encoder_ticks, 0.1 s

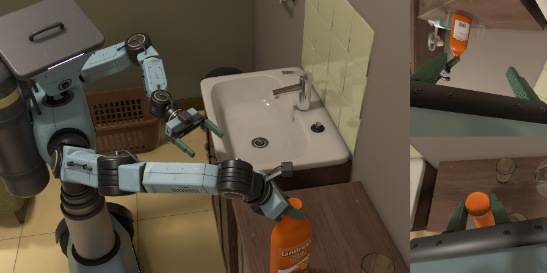R joints -29 123 13 40 -28 65 -42, 503 -683 271, 70 4 -71, 6 -100 0, 40. L joints 104 -1 -98 98 25 -33 85, 414 -275 184, 43 -87 -26, 90 44 0, 110. Torso joints 110. Camera 105 -1406 1141, 21 76 -62, 95 -31 -6
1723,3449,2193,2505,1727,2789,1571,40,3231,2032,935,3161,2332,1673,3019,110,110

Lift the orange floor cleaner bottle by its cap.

1786,3444,2158,2577,1698,2751,1612,30,3234,2030,937,3160,2335,1672,3018,110,110
